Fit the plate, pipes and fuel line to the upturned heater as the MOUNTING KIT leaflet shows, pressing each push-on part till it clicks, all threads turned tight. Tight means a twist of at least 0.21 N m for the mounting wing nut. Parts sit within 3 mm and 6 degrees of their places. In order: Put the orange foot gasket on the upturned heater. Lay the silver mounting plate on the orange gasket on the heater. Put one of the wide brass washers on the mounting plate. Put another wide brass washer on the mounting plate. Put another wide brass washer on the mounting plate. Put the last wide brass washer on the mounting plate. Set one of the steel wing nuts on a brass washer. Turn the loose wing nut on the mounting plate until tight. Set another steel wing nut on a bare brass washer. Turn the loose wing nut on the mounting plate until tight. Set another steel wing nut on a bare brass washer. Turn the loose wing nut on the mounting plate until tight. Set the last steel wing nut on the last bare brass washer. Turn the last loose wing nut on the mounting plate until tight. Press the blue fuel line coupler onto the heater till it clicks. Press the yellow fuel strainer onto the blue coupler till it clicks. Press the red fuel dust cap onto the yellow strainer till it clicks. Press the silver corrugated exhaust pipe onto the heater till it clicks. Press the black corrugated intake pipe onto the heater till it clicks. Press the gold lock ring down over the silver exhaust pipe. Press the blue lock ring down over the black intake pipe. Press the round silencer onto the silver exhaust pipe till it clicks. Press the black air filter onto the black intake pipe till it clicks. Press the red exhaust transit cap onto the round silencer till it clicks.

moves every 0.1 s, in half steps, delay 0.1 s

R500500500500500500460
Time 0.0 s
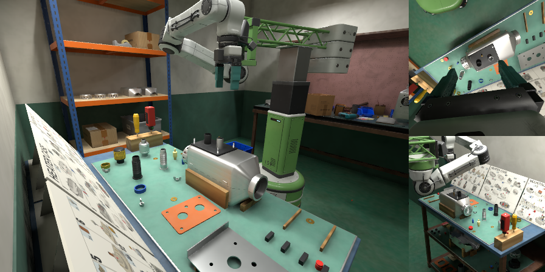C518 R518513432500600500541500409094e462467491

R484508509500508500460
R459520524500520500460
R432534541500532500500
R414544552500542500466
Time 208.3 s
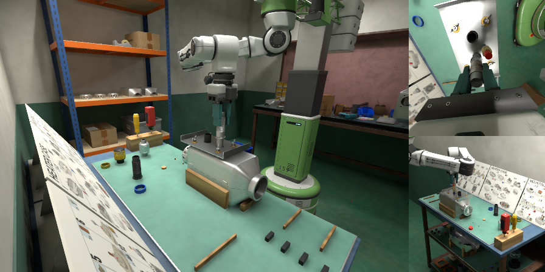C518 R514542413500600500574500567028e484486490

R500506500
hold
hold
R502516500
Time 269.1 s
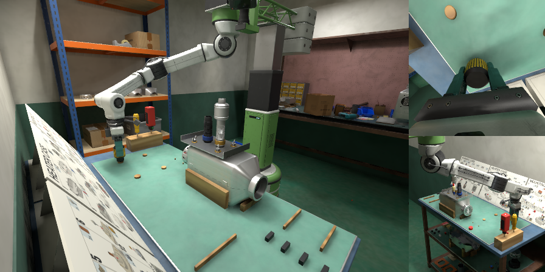C518 R405587460500600500546500411046e436493529

R563426479500474500500
R583422470500466500500
R592420468500462498500e490454500
R592418468500462498500e492460494
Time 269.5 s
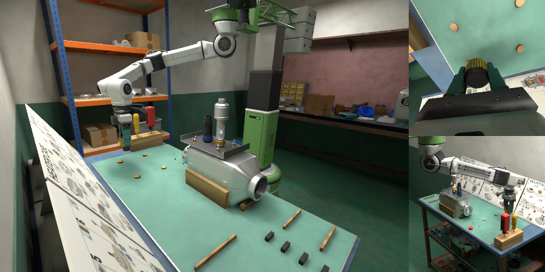C518 R419571455499600500563500422046e434483531

R592418468500462498500
R592420466500464498500
R594420466500464500500
R592420468502462500500
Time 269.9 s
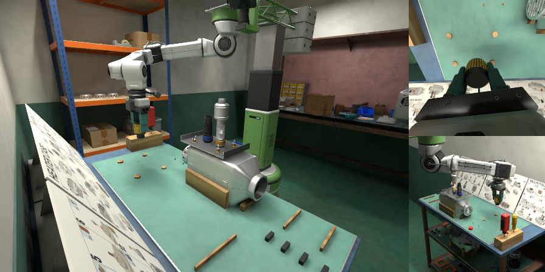C518 R438554448500600499581500442046e432473527

R592418468502462498500
R592418468500460498500
R592420466500458500500
R594426466500456500500
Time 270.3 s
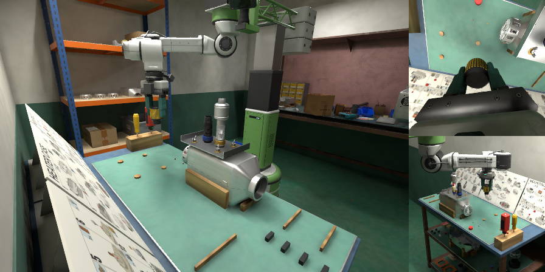C518 R457537442500600500595500468046e432463517

R600434464500456498500
R606448463500460498500
R612464461500468500500
R614480459500470500500
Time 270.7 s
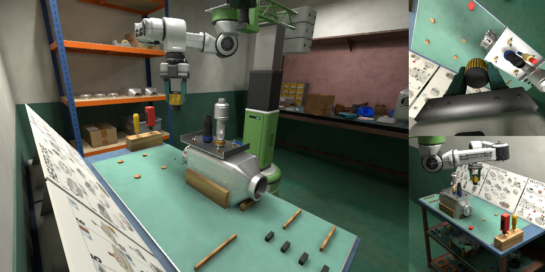C518 R479524434500600500600500498046e436457501

R614492461500468500500
R596506466500472500500
R565522479500480500500
R533524489500490498500
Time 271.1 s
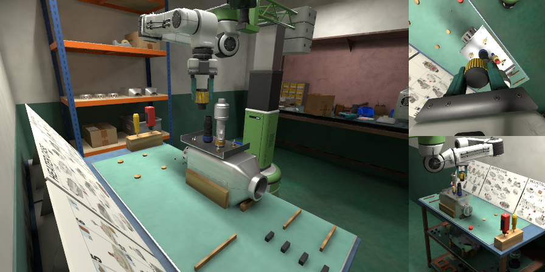C518 R501524426499600500598501518046e443457483

R512512497
hold
hold
hold
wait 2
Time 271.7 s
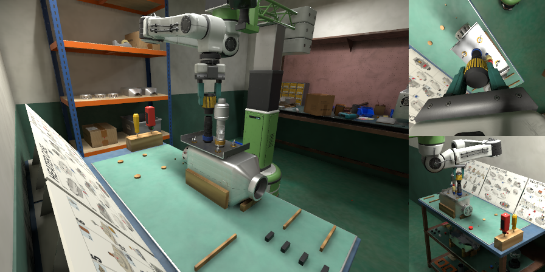C518 R503526425500600500598500521046e443459481

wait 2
R498504502
R498508502
R498510500
R500510500
R500512500
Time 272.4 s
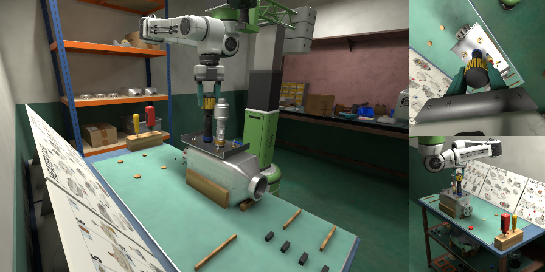C518 R503528425500600500598500521046e443460482

R502510502
R500506502
hold
hold
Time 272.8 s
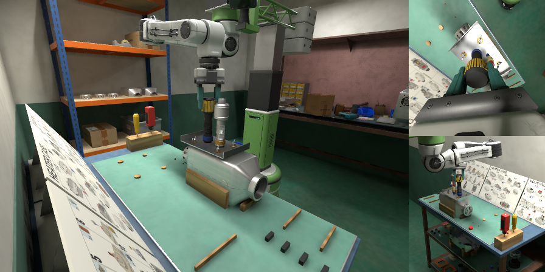C518 R503530425501600500598500521046e443461482

R500512502
R500522502
R500522502
R500518502
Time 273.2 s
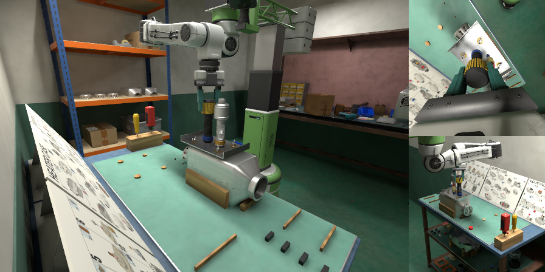C518 R503533425501600500598500521046e443462481

R500522502
R498528502
hold
R498526502500500500500
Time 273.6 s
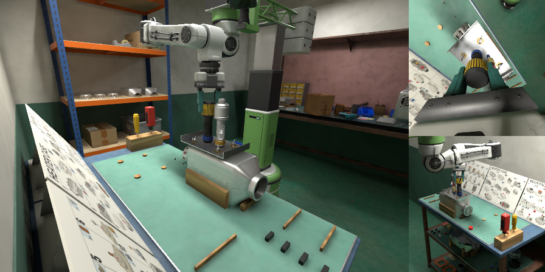C518 R503533425500600499598500521047e443463481

hold
hold
R498516502
R498508502
R500506502
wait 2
R500506502502500500515
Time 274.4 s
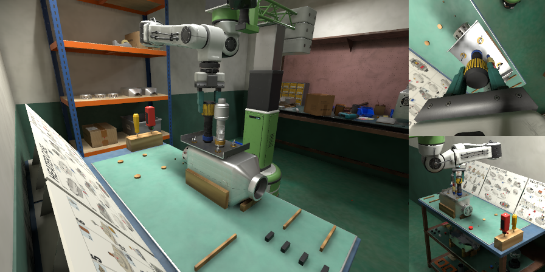C518 R503533425500600500598500522046e443463481

hold
hold
hold
hold
hold
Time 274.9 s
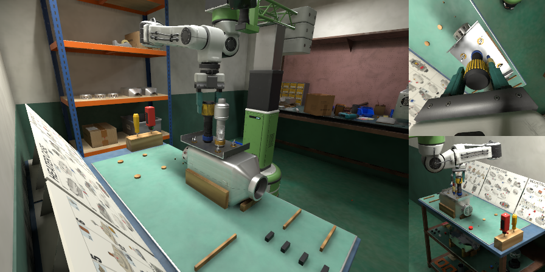C518 R503534425500600500598500521061e443463481

R500498500
hold
R500482500
R500452500
R500420500
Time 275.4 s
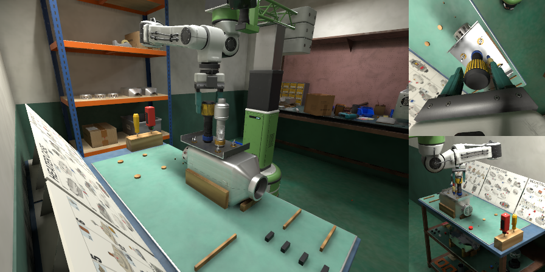C518 R503531425500600500598500521061e443460481

R500396500
R495406514e495456520
R484446537
R476504555
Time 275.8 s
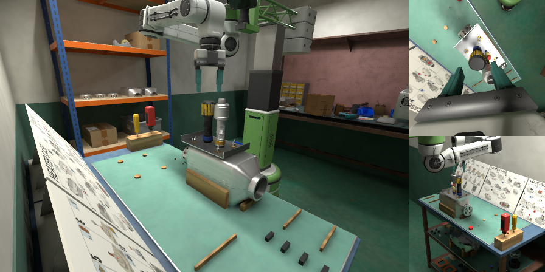C518 R502513427500600500598500521061e442451486

R473558561
R473592563
R473602565
R473602565
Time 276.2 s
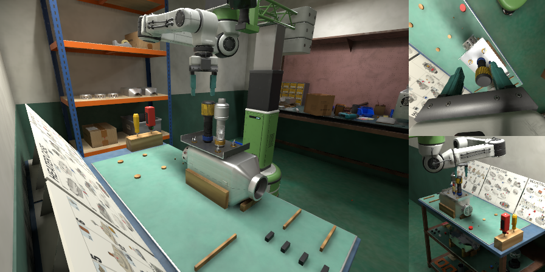C518 R496526440500600500598500521061e436460498

R473600563
R473600563
R473600563
R473600565
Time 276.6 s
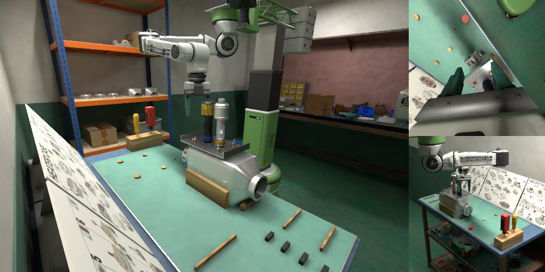C518 R491547454500600500598500521061e433472512

R473600565
R473600563e503554568
R473600563
R473600563
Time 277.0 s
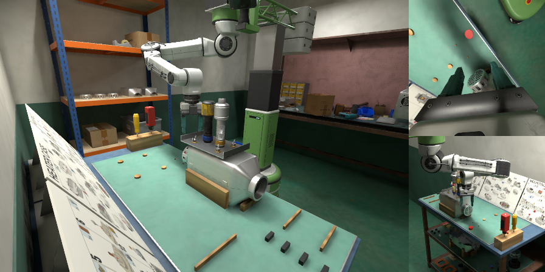C518 R485569467500600500598500521061e433483527

R473598561
R478586551e514540549
R484570535
R491548520
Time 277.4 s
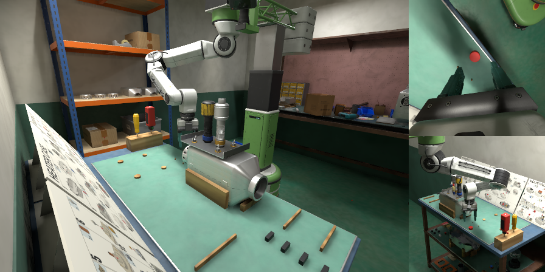C518 R480589479500600500598500521061e436490536

hold
hold
R500498500
hold
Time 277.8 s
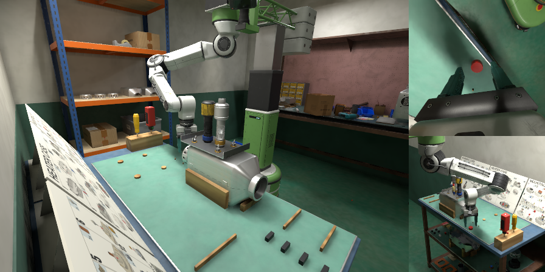C518 R479593480500600500598500521061e436492537

R500506500500502500481
R500520500
R502528500
R502526500
R500518500
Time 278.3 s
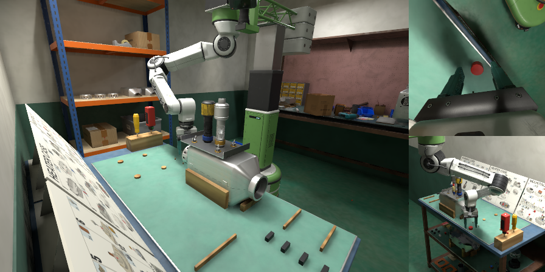C518 R479598480500600500598500521061e437495536

hold
R500502500
hold
hold
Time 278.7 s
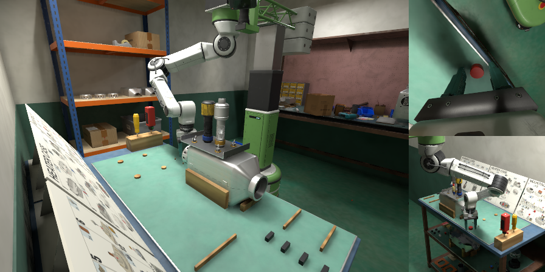C518 R479599480500600500598500521044e437495536

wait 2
R500498500500500500460
R500498500500500500460
R500500500500500500460
hold
R502500500500500500461
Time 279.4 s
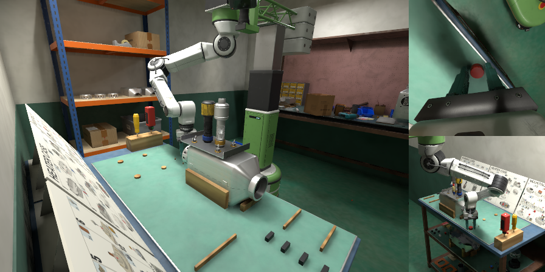C518 R479599480500600500598500521030e437495536

hold
hold
hold
R500484496e498494504
R504454492e494480506
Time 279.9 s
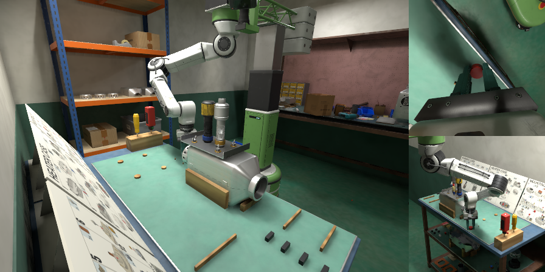C518 R479599480500600500598500521028e437495536

R511426478
R520410461
R526400449e486458451
R528396445e488460447
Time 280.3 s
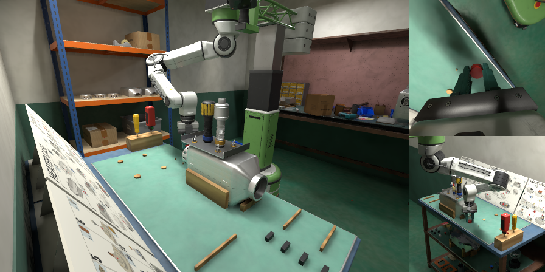C518 R482583474500600500598500521028e434487530

R528396445e490458446
R531398443e493454438
R531396443e497454436
R531396443
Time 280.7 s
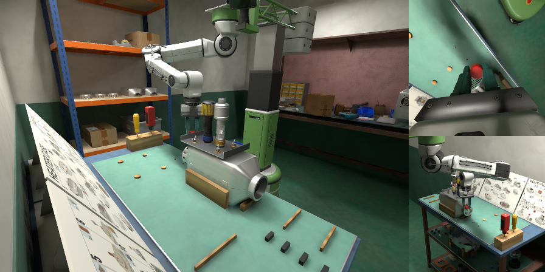C518 R488561463500600500598500521028e433477518

R529396443
R529396443
R529396443
R531396443
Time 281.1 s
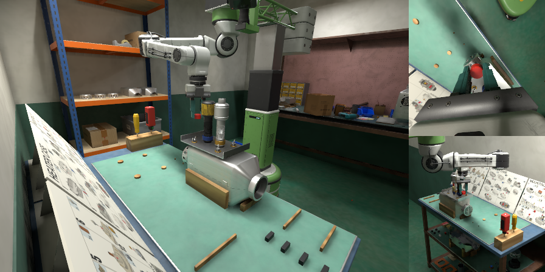C518 R494539451500600500598500521028e434465504

R531396443
R531396443
R533408433
R542430418
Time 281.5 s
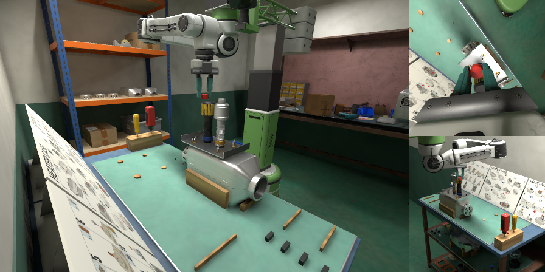C518 R501517439500600500598500521028e440453491

R548460406
R551492400
R544520416498498500500
R531536443
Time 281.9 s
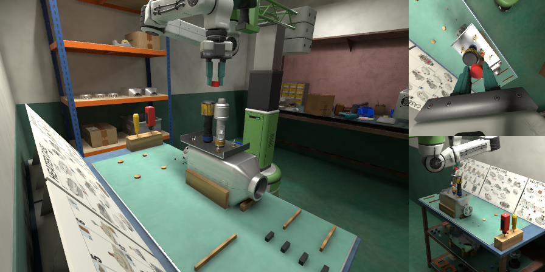C518 R510511420500600501598500521028e450452472

R515532471498500500500
R505516488
hold
hold
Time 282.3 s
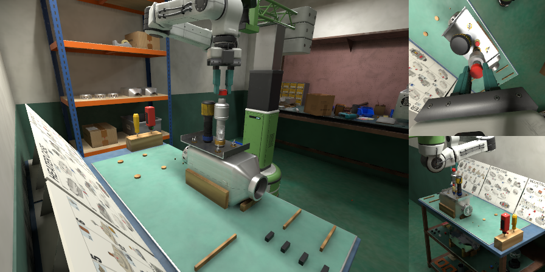C518 R513516414500600500598500521028e452454469

R500504500
R500508500
R500512500
R500512500
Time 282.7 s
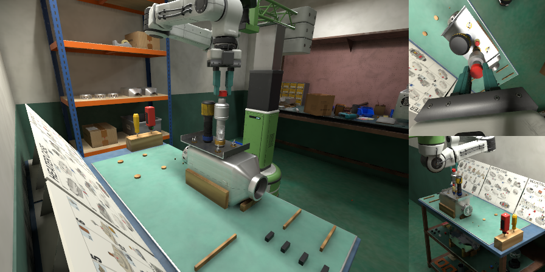C518 R513517414500600500598500521028e452455469

R500512500
R500510502
R500506502
hold
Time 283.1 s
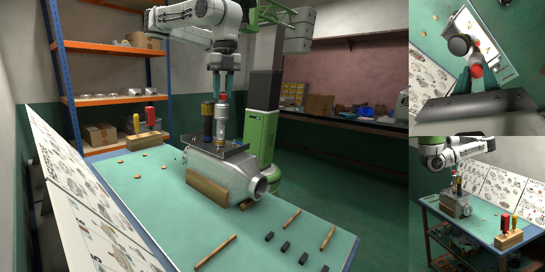C518 R513520414500600500598500521028e452456469

hold
R500510500
R502522500
R502526500
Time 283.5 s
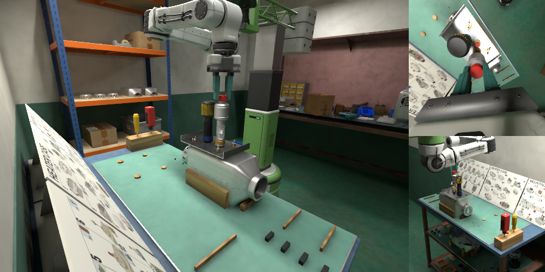C518 R513522414500600500598500521028e452457469

R500522500
R500522500
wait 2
R500514500
R500508502
R500506502
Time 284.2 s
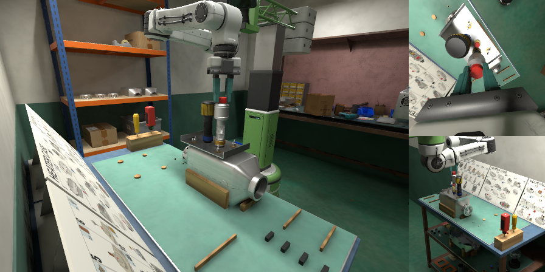C518 R513522414500600500598500521028e452457469

hold
hold
R500506500500500500515
hold
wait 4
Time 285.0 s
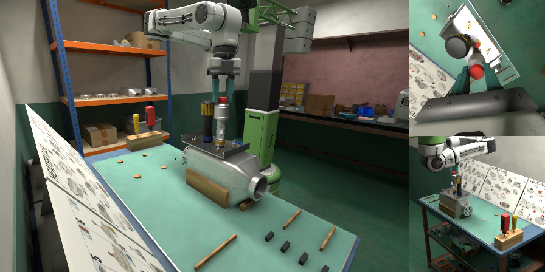C518 R513523414500600500598500521043e452458469

R500482502
R498450504
R479438523
R452452554
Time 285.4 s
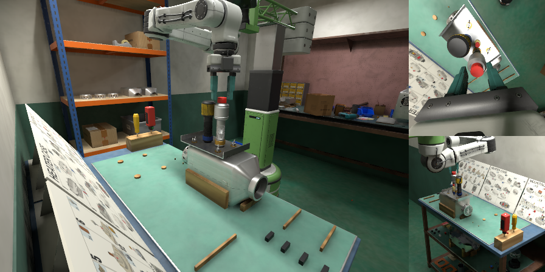C518 R513516415500600499598500521043e451453471

R437474569
R443490564
R464498542
R483500519
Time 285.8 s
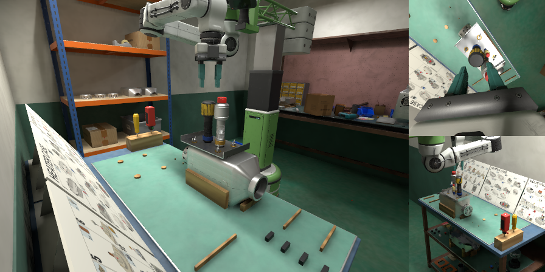C518 R501512427500600499598500521043e442451486

hold
hold
hold
hold
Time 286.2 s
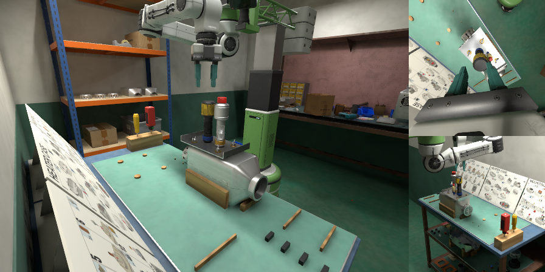C518 R500512429500600500598500521043e442451487

hold
hold
hold
hold
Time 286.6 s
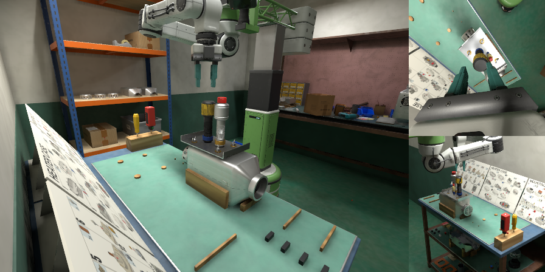C518 R500512429500600500598500521043e442451487

hold
hold
hold
hold
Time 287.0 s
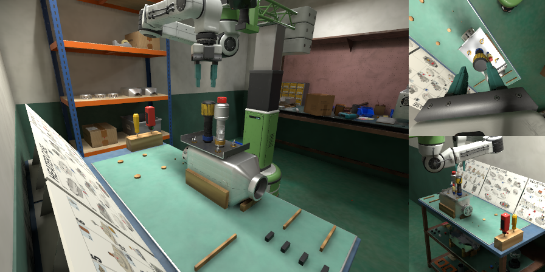C518 R500512429500600500598500521043e442451487

done
